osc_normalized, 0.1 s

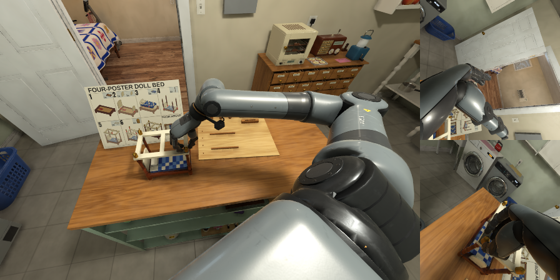R 463 -160 200, 1 0 -100, 31 95 0, 15, tips 17 31 123, 25 65 125, 6 60 124, -14 42 57. L 431 153 630, 67 -73 13, -71 -59 38, 96, tips 17 13 122, 29 -106 123, 6 -107 125, -18 -107 121. Base. Head -33 50. Camera 115 -42 659, 54 -35 -76, -54 -84 0

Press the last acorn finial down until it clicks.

[0.000, 0.000, 0.006, 0.000, 0.000, 0.000, 0.74, -0.001, 0.021, 0.000, 0.000, -0.011, 0.000, 0.000, -0.037, 0.000, 0.000, -0.008, 0.034, 0.000, 0.000, 0.000, 0.000, 0.000, 0.000, -1.00, 0.000, 0.000, 0.000, 0.000, 0.000, 0.000, 0.000, 0.000, 0.000, 0.000, 0.000, 0.000, 0.000, 0.000, 0.000, 0.000, 0.000]
